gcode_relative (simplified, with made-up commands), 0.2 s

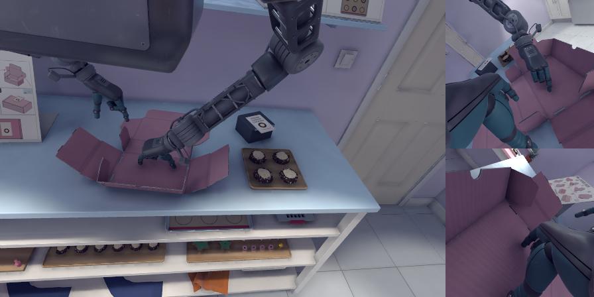R 255 -27 13, 29 3 -96, -2 100 3, 71, tips 15 -13 122, 16 101 125, 6 44 74, -10 40 66. L 331 132 134, 1 -1 -100, 0 100 -1, 57, tips 15 2 125, 15 -95 126, 6 -44 74, -10 -40 66. Base. Camera -351 -196 624, 77 -6 -64, 3 -99 13

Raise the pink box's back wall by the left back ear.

T1 G91 G1 X0.0 Y0.0 Z0.0 A0.0 B0.0 C0.0 S55.3
T1 M100 (thumb) 1.1 -0.2 -0.3
T2 G91 G1 X8.7 Y-9.3 Z-7.0 A0.4 B0.0 C0.0 S50.2
T2 M100 (thumb) 0.1 -5.7 0.6
T2 M100 (index) 0.0 2.7 0.2
